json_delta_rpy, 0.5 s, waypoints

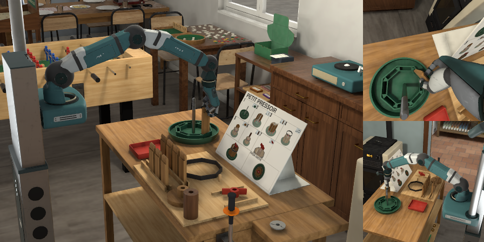R 694 -33 997, -30 52 -80, 39 -69 -60, 0, tips 16 52 117, 16 76 108, 5 40 64. Base. Camera -367 -2143 1882, 38 85 -37, 91 -41 0

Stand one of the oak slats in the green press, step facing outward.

{"arm": {"position": {"x": 0.0, "y": 0.3, "z": -2.0}, "thumb": {"thumb_x": 1.1, "thumb_y": 9.5, "thumb_z": -5.7}, "index": {"index_x": 0.4, "index_y": -2.9, "index_z": -0.1}, "middle": {"middle_x": 0.4, "middle_y": -0.1, "middle_z": 0.6}}, "base": {"forward": 0.2, "left": 0.0, "turn_left": 0.0}}
